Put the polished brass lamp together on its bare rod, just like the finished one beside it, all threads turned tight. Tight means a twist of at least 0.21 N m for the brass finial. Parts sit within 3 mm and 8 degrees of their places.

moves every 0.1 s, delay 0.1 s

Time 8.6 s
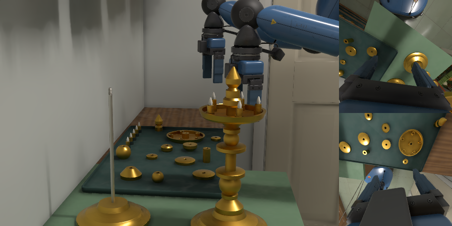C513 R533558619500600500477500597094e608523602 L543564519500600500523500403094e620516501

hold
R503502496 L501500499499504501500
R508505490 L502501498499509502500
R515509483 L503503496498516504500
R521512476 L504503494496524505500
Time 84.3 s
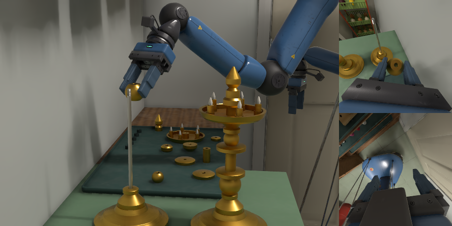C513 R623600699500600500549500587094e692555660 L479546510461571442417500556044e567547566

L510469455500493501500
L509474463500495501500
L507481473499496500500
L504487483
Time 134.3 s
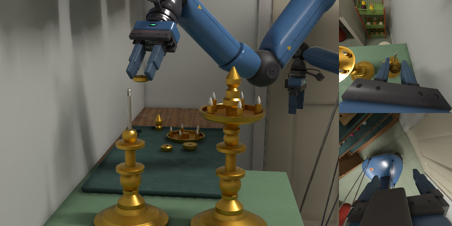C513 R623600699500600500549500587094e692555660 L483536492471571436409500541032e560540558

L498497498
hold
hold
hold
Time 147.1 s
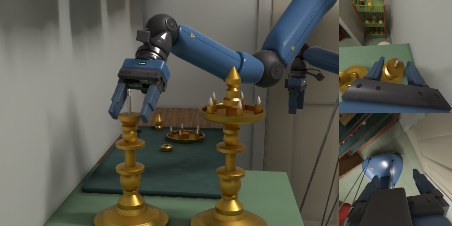C513 R623601699500600500549500587094e692555660 L478555481472571435408500540060e562540555

L508493518
L512492531500501500500
L515492542500502500473
L516500550500504500500
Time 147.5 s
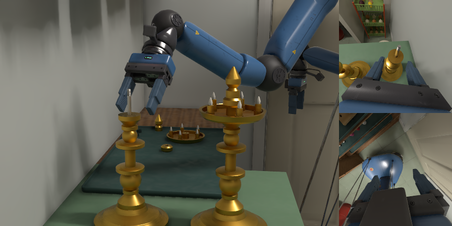C513 R623600699500600500549500587094e692555660 L482553492471571436409500541060e564543559

L514509556500506500500
L513516558500507500500
L512519558500508499500
L511520558500509499500
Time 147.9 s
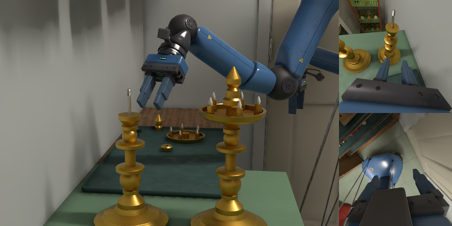C513 R623601699500600500549500587094e692555660 L489558519464570439414500551033e579553573

L511520558500509500500
L511521559501509500500
L511520559501509500500
L511520558500510500500
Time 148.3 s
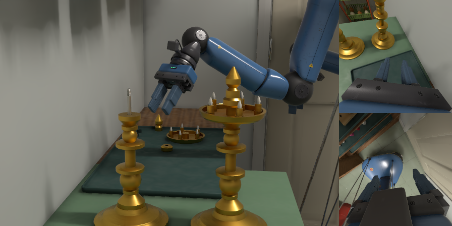C513 R623600699500600500549500587094e692555660 L494567545456571444422500562033e592558581

L512520558500511500500
L512520558501511500500
L511520559501510500500
L511520559500510500500
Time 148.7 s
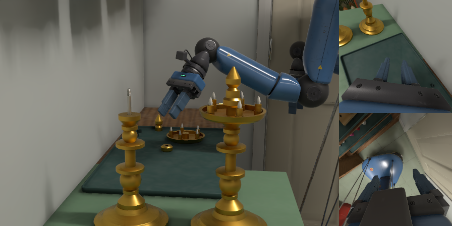C513 R623600699500600500549500587094e692555660 L499575571448570452432500574033e603560584

L511521559500510499500
L511521559501510499500
L511520559501510500500
L511520559501510500500
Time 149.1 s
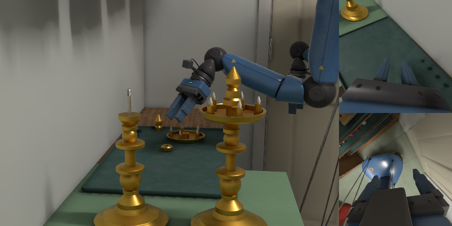C513 R623601699500600500549500587094e692555660 L503584597441571460444500583033e607560584

L511520559500509500500
L511520559500508500500
L511519558501508500500
L510518552501507499500
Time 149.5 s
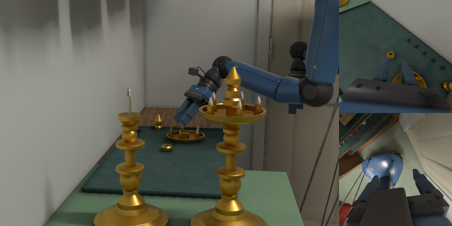C513 R623600699500600500549500587094e692555660 L509593622436570468455500589033e605560588

L508515544501505499500
L506511533501504500500
L504507521
L502503510
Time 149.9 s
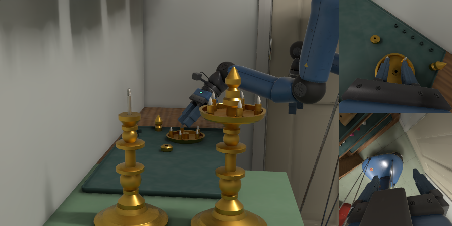C513 R623601699500600500549500587094e692555660 L511598636435570472460500592033e602559592

hold
hold
L500508500
L499515500
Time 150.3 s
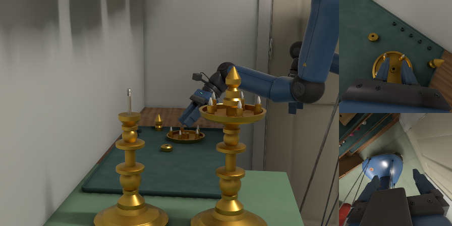C513 R623600699500600500549500587094e692555660 L511598638435571472460500592033e602559594

L499516500
L500514500
L500512500
L500509500
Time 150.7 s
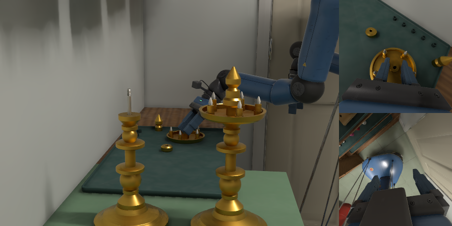C513 R623601699500600500549500587094e692555660 L511605638435571472460500592033e602559594

L500504500
hold
hold
L500500500500500500479
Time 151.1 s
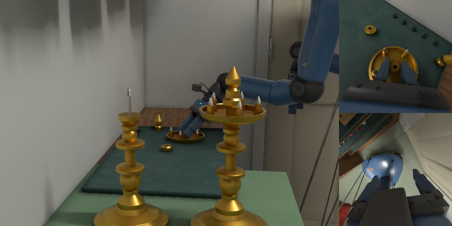C513 R623601699500600500549500587094e692555660 L511607638435571472460500592033e601559594

L500501500
hold
hold
hold
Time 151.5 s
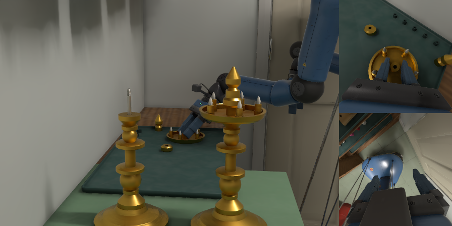C513 R623601699500600500549500587094e692555660 L511608638435571472460500592024e601559594

hold
hold
hold
hold
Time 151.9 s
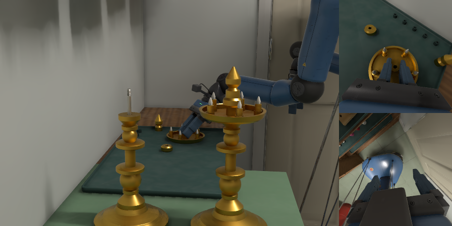C513 R623600699500600500549500587094e692555660 L511608638435571472460500592024e601559594

hold
L500489500
L500478499
L498464493500499500500
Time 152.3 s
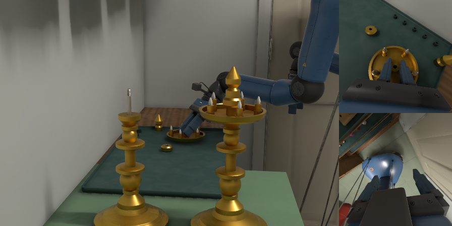C513 R623601699500600500549500587094e692555660 L511605637435571472460500592024e602559594

L498455484499497500500
L494456468500494501500
L490464452500492501500
L488469443499490501500
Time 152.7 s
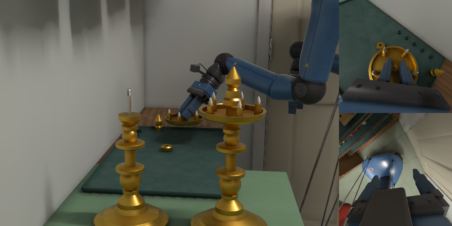C513 R623601699500600500549500587094e692555660 L509588627438571468455500589024e602559592

L488470441499489501500
L488471440500488501500
L488471440500487501500
L488470440499487501500
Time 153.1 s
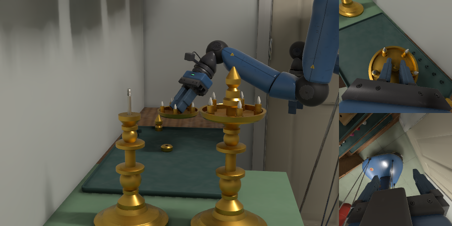C513 R623600699500600500549500587094e692555660 L504577601444572458441500580024e603560587

L488470440499487501500
L487470440499486501500
L487471440499486501500
L488470441500486501500
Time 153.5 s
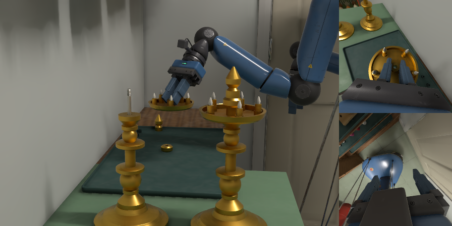C513 R623600699500600500549500587094e692555660 L498564571455571446424500565024e594558586

L488470441500486501500
L488470440499487500500
L488470441499487500500
L488470441499487501500
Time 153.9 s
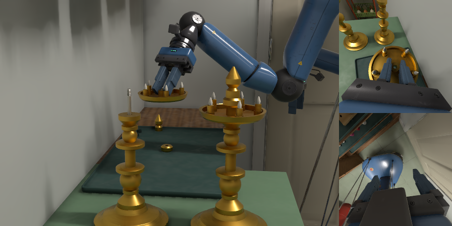C513 R623601699500600500549500587094e692555660 L493554549465571439414501551024e583556583

L488470441499488501500
L489470441499489501500
L489470442499490501500
L489472447499491501500
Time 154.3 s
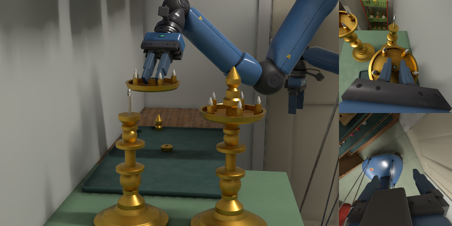C513 R623600699500600500549500587094e692555660 L488541519477571433406500533024e565546572

L491475455500493501500
L493480467500495500500
L496486479499497500500
L498491491
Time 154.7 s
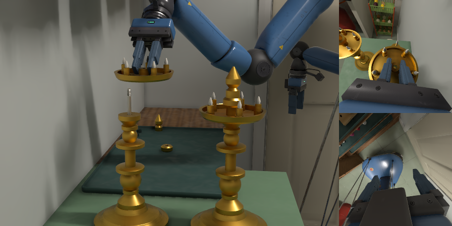C513 R623600699500600500549500587094e692555660 L485534504483571432403501525024e556539564

hold
hold
hold
hold
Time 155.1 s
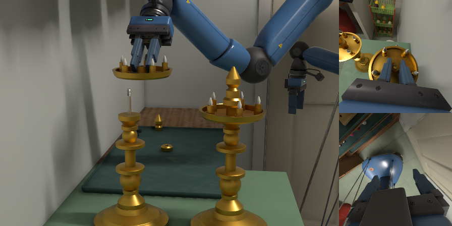C513 R623600699500600500549500587094e692555660 L484534503483571432403500525024e556539564

hold
hold
L502497502
hold
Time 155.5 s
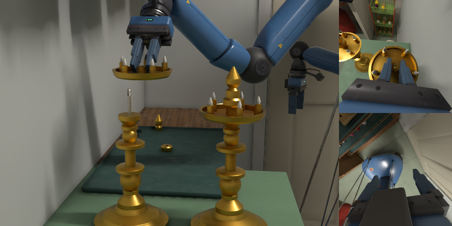C513 R623600699500600500549500587094e692555660 L484534503483571432403500525024e556539564

hold
hold
L498497490
L495497478
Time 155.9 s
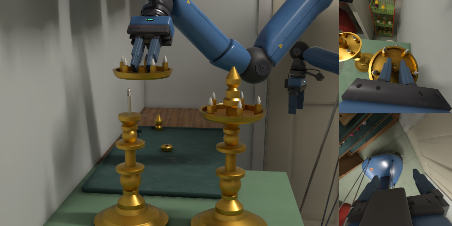C513 R623600699500600500549500587094e692555660 L484534503483571432403500525024e556539564

L493496468
L491497463
L492498465
L494498471
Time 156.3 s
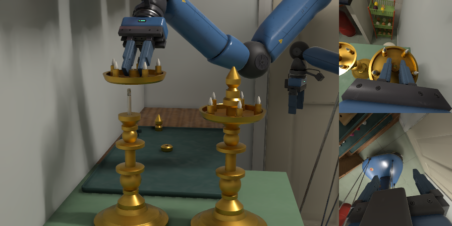C513 R623600699500600500549500587094e692555660 L480534488483571432403500525024e553534557

L496499482
L498501492
L500502498
L501502501
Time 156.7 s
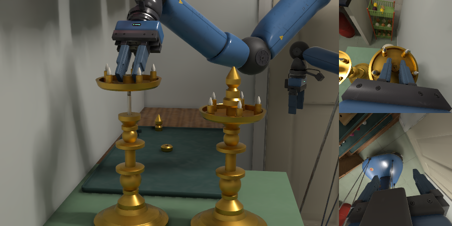C513 R623600699500600500549500587094e692555660 L478536481483571432403500525024e552531552

L501502502
L501503501
L501507501
L501511501
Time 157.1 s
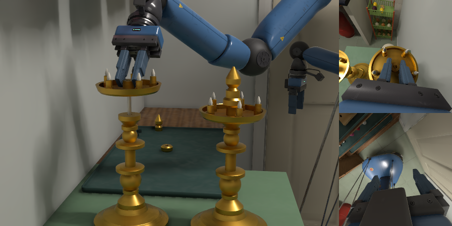C513 R623600699500600500549500587094e692555660 L478539481483571432403500525024e553532553

L501516501
L502520502
L501517501
L501512501500500501514
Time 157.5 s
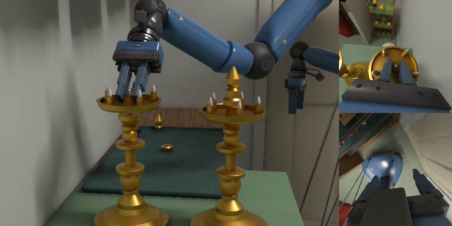C513 R623600699500600500549500587094e692555660 L478548481483571432403500525024e556535554

L501505501
L501500501
L501498501
L501501501500500499500
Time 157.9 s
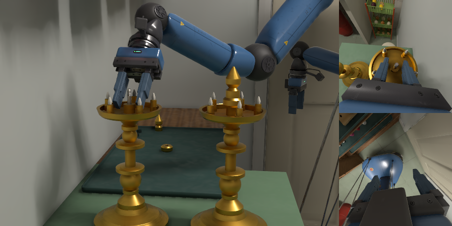C513 R623601699500600500549500587094e692555660 L479549481482571432403499525038e556536554

hold
hold
hold
hold
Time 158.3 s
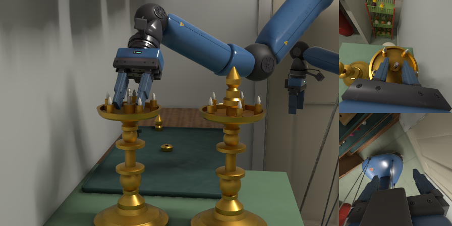C513 R623601699500600500549500587094e692555660 L479550481483571432403500525038e556536554

L501490500
L501480502
L502472509
L505471518
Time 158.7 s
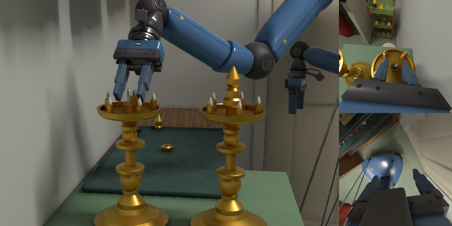C513 R623600699500600500549500587094e692555660 L479542483482571432403500525038e555534554

L508479531500503500500
L509492543500506500520
L509510550500508500500
L508523553500510500500
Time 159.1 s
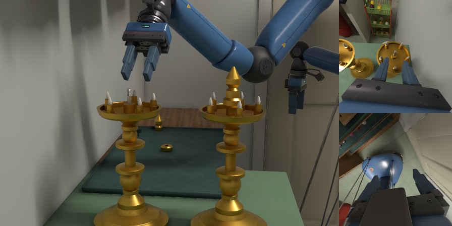C513 R623601699500600500549500587094e692555660 L482537497478571433405500531038e557538559

L507530554500512500500
L507532554500514500500
L507533553500515499500
L507532554500515499500
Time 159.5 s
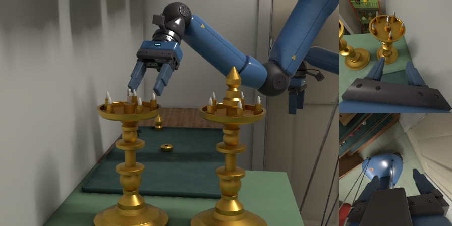C513 R623600699500600500549500587094e692555660 L485552524464571439414500551058e574551574

L507532554500515500500
L506532554501515500500
L506532554501516500500
L507532554500516500500
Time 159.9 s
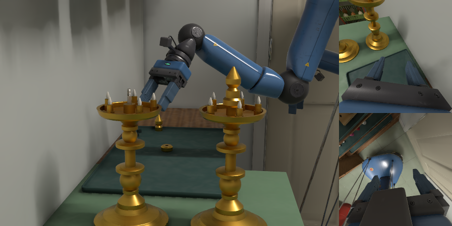C513 R623601699500600500549500587094e692555660 L488564545452571448426500568058e586556580

L507532554500516500500
L507531554501516500500
L507532555501515500500
L507532555500514500500
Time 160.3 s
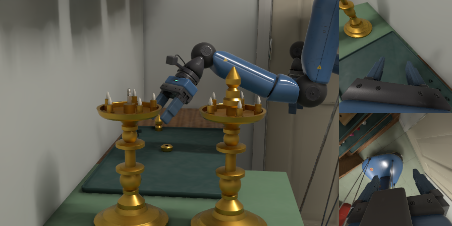C513 R623600699500600500549500587094e692555660 L491580572440571462447500585058e603560583

L507532555500514500500
L507531553501512500500
L507528547501510500500
L505523540500508500500
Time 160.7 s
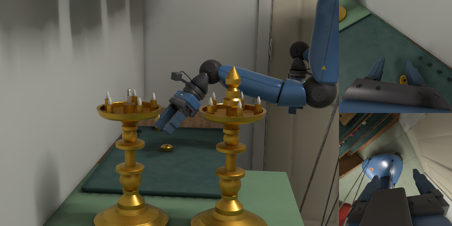C513 R623601699500600500549500587094e692555660 L494592593435571472461500592058e607560583

L504517530500506500500
L502511519501504500500
L501505509
hold
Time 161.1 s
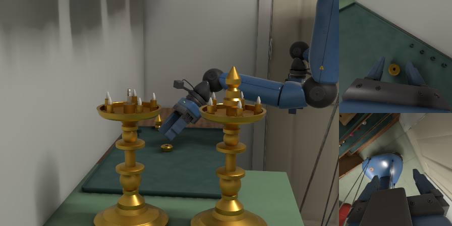C513 R623601699500600500549500587094e692555660 L495599604433571478469500595058e607560584

L500500500
hold
L500501500
L500509500
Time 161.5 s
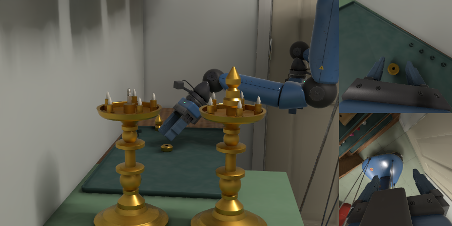C513 R623601699500600500549500587094e692555660 L495599605433571478469500595058e607560584

L500519499
L499522499
L499518499
L500510500
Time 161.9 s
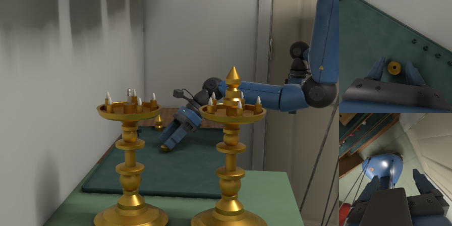C513 R623600699500600500549500587094e692555660 L495608604433571478469500595058e607560584

hold
hold
L500500500500500500468
hold
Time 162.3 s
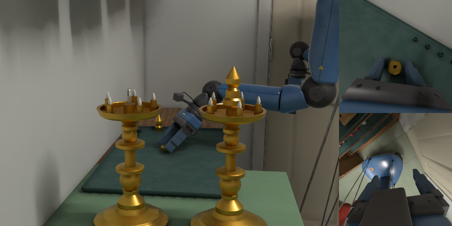C513 R623600699500600500549500587094e692555660 L495609604433571478469500595058e607560584

hold
L500500500
hold
hold
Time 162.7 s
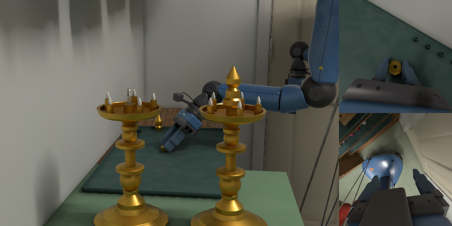C513 R623600699500600500549500587094e692555660 L495609604433571478469500595037e607560584

hold
hold
hold
hold
